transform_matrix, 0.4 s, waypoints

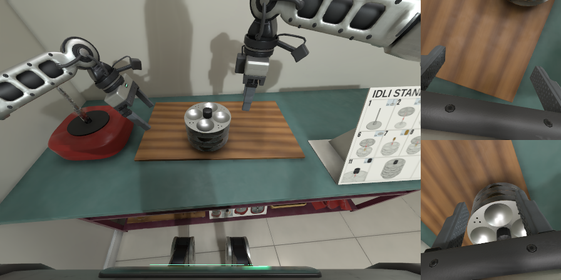R 469 -106 219, 0 1 -100, -98 19 0, 60. L 492 212 145, 7 -41 -91, -98 -18 0, 110. Base. Head 0 50. Camera 117 0 454, 64 0 -77, 0 -100 0
right matrix: -0.189 -0.982 0.003 0.469 -0.982 0.189 0.010 -0.106 -0.010 -0.001 -1.000 0.219; gripper: 0.060
left matrix: 0.163 -0.984 0.075 0.492 -0.892 -0.180 -0.415 0.212 0.421 0.001 -0.907 0.145; gripper: 0.110
base: 0.000 0.000 0.000
head: -0.002 0.871

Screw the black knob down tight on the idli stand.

right matrix: -0.191 -0.982 0.000 0.469 -0.982 0.191 -0.001 -0.110 0.001 0.000 -1.000 0.219
left matrix: 0.166 -0.983 0.075 0.492 -0.893 -0.182 -0.413 0.212 0.419 0.001 -0.908 0.145
